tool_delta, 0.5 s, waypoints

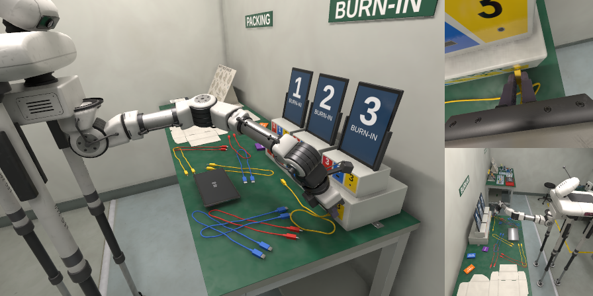R 262 497 534, 45 88 14, 30 0 -96, 11. Base. Camera 546, -4 45 89, 100 10 0

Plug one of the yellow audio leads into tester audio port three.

R506500503499501500490 B500500500
